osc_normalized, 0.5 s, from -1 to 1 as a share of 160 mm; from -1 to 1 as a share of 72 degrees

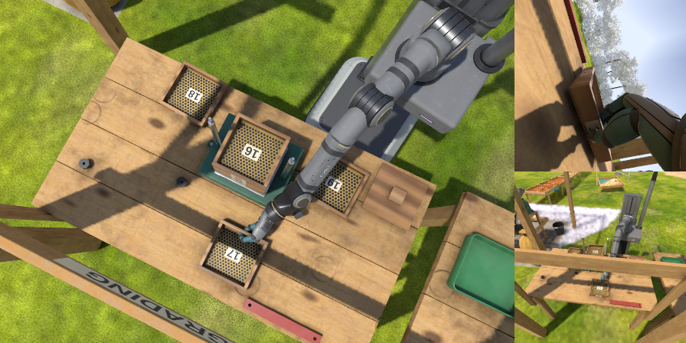R 750 -133 26, 41 -47 -78, 91 15 39, 7, tips 12 30 104, 17 48 105, 4 51 106. Base. Camera 738 -118 1276, -13 -7 -99, -57 82 1

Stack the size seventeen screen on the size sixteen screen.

[-0.025, 0.005, 0.452, 0.002, -0.019, 0.000, 1.00, 0.000, 0.000, 0.000, 0.000, 0.000, 0.000, 0.000, 0.000, 0.000, 0.000, 0.000, 0.000]
